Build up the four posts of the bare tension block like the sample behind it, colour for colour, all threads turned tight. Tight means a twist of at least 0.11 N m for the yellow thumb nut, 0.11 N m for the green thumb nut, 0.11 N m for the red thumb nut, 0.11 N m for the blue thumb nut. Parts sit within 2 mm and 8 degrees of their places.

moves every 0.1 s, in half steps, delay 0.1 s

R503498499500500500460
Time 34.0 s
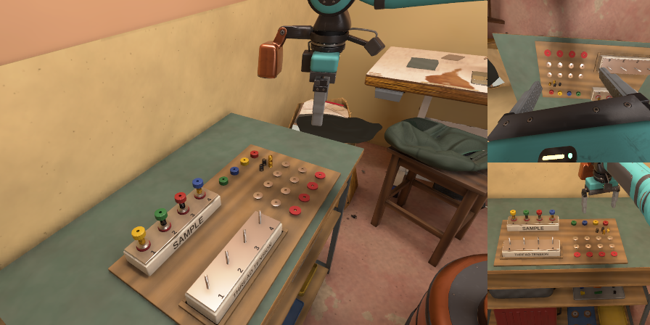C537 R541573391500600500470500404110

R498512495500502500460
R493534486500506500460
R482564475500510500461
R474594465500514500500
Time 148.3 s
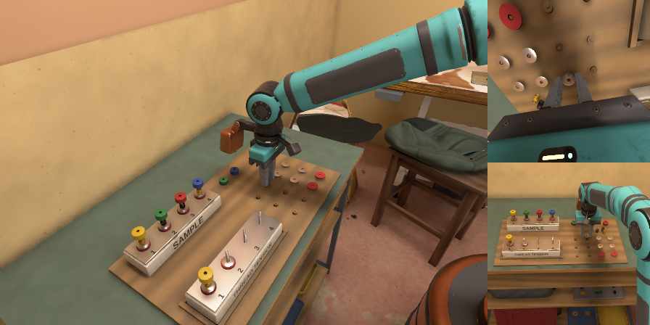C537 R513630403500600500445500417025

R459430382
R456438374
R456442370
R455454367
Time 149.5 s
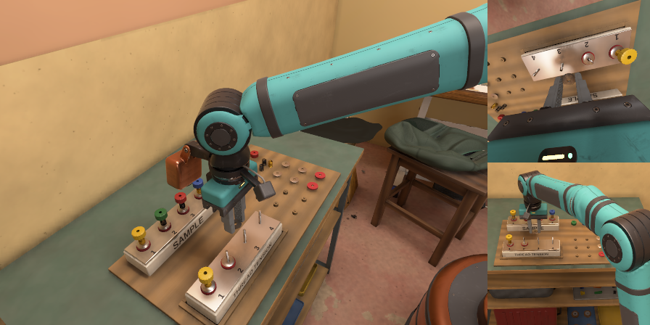C537 R493612345500600501445501417025

R487520455
R494518478
hold
hold
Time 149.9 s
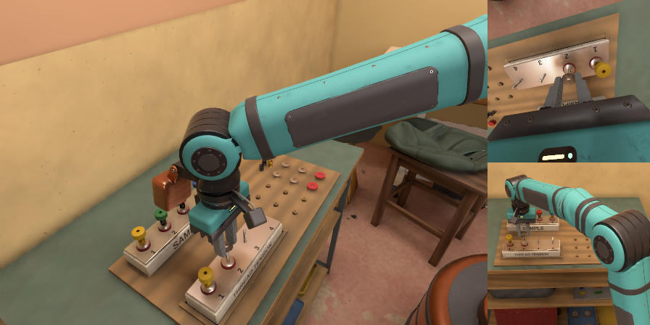C537 R489615335500600500445500417025

R502498501
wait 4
R503496503
hold
hold
R503498503
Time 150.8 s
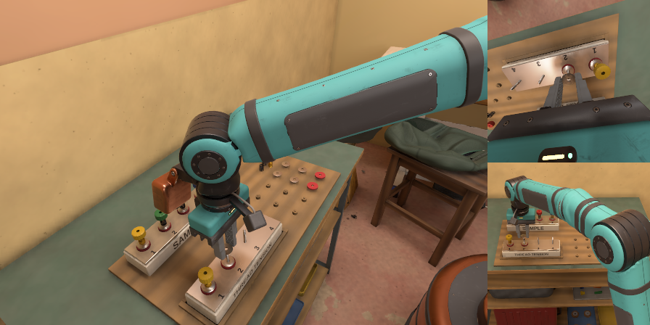C537 R489616335500600500445500417025

R503500503
R503502503
R502506501
R502510501
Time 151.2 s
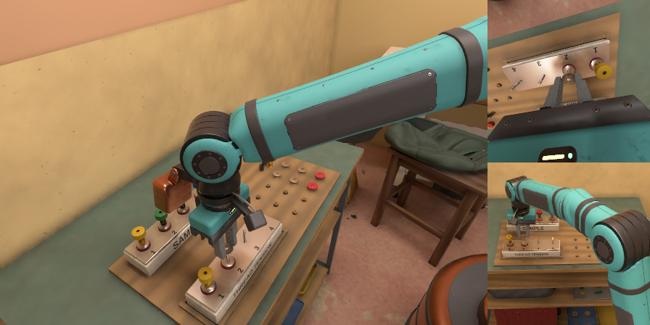C537 R490616335500600500445500417025

R502512501
R502514501
R502514501
R502514501
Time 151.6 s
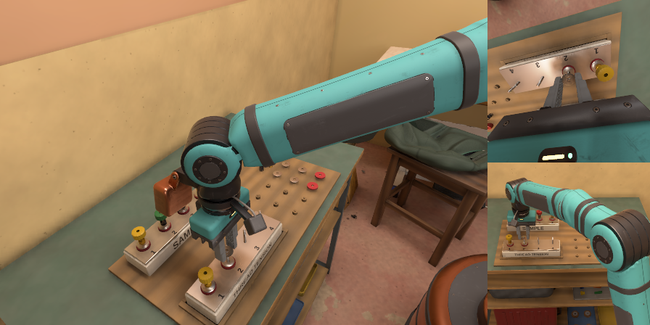C537 R489619335500600500445500417025

R502512501
R502512501
R502512501
R504514502
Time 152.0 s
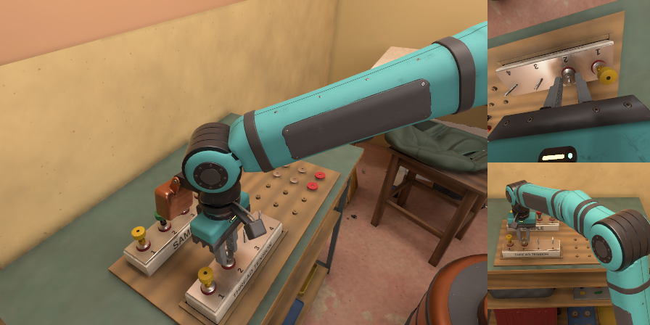C537 R489621335500600500445500417025

R504514502
R504514502
R501512503
R501508503
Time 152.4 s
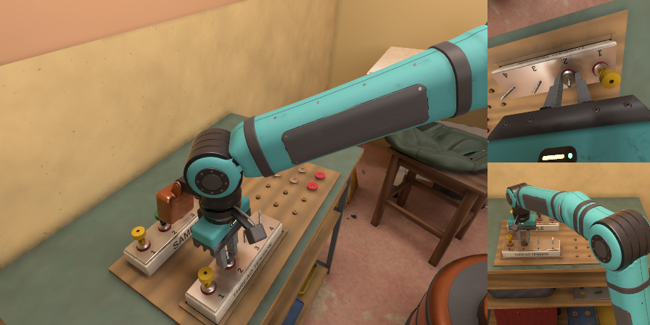C537 R490624335500600500445500417025

hold
R504500502
R504498502
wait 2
R502496501500500500512
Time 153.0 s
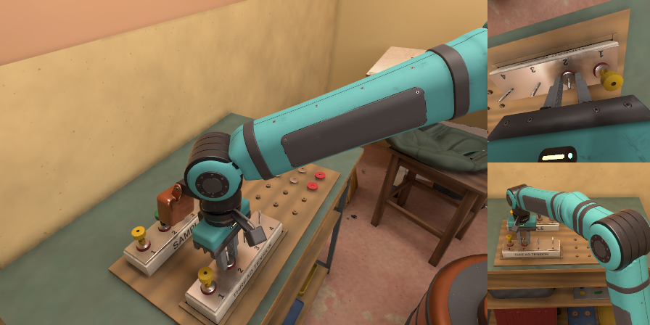C537 R490625335500600500445500417025

hold
hold
hold
R502498501
hold
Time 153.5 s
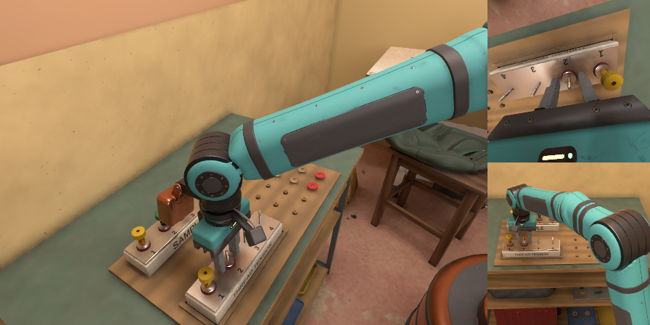C537 R489625335500600500445500417037

hold
R502472501
R503446503
R505422513
R509420530
R516440564500506500500
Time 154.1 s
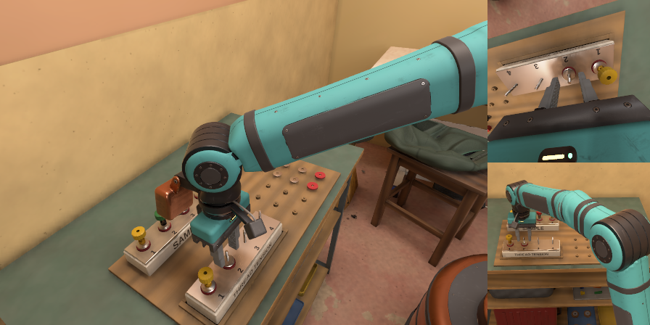C537 R490619335500600500445500417037

R525464598500512500484
R532484627500518500500
R536492640500522500500
R538502645500524500500
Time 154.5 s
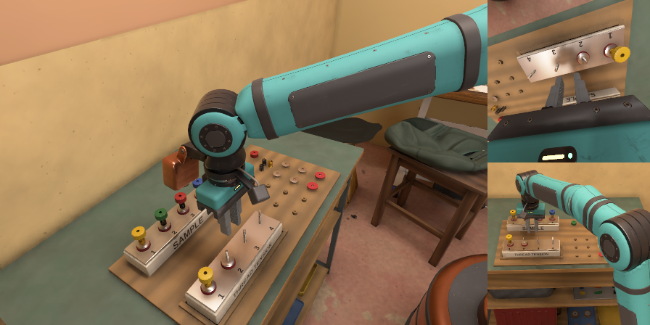C537 R492612348500600500441500419021

R537508647502526501500
R537518647502526501500
R538524645502524501500
R536530644500524500500
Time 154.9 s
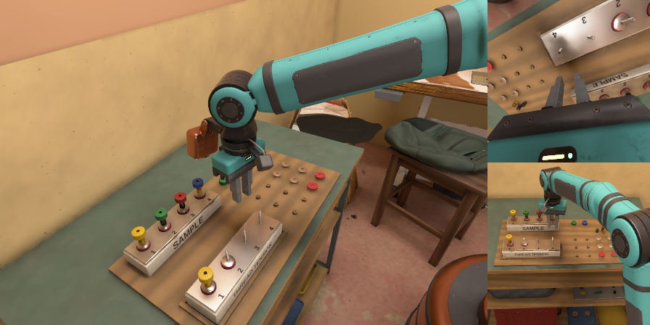C537 R498613370500600500430500428021

R537532642500524500500
R537534642500526500500
R537534642503526499500
R536534640503524499500
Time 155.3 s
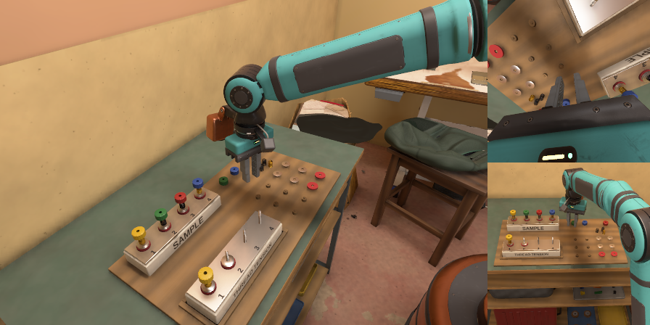C537 R503618393500600499421499438021

R533534634503524499500
R531536620502520501500
R526538601502518501500
R518536569502514501500
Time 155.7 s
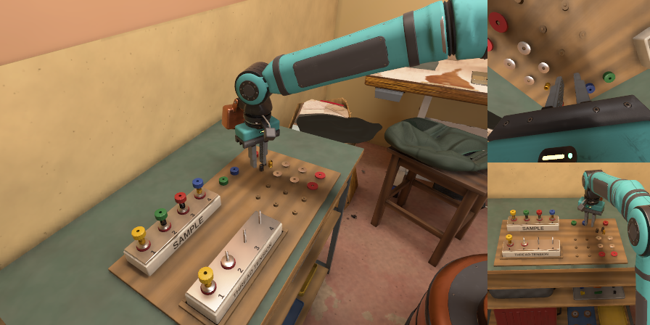C537 R508624414500600500414500449021

R511534540500510500500
R505524518500506500500
hold
hold
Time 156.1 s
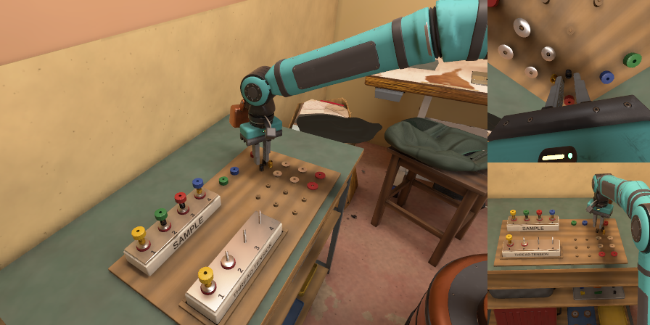C537 R510630424500600499411500455021

R501498498
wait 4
R500496496
hold
hold
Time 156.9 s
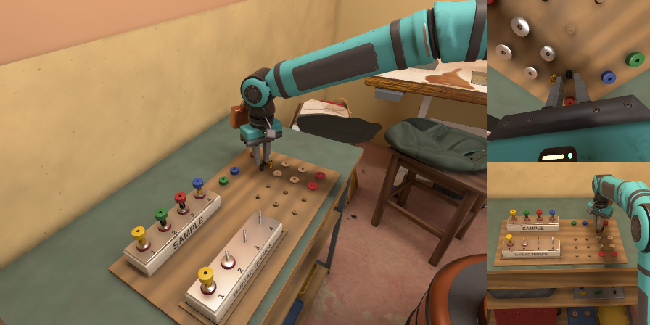C537 R510630424500600500411500455021

R502498496
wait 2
R501510498
R501522498
R501532498
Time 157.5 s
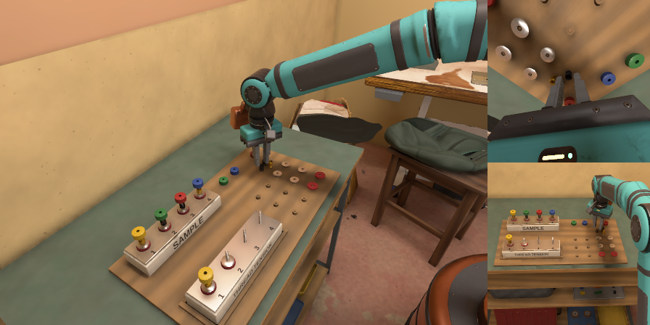C537 R510631423500600500411500455021

R501530498
hold
hold
hold
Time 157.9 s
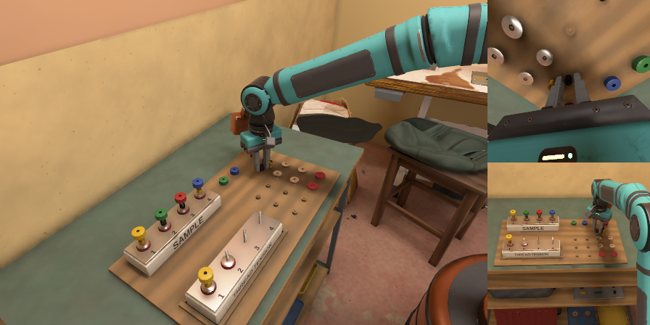C537 R510636423500600500411500455021

R501498498500500500488
hold
R501498498
hold
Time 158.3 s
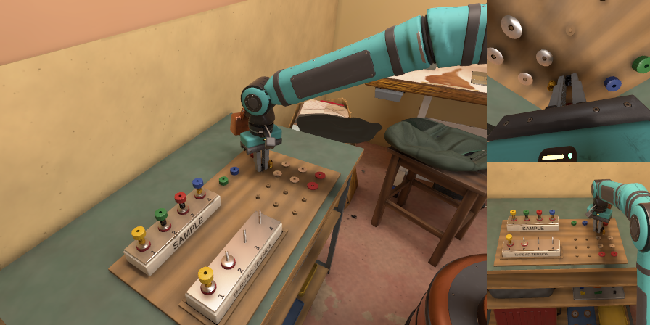C537 R510636423500600500411500455012

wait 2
R501472494
R498448484
R490428452502494501500
R483424419502486501500
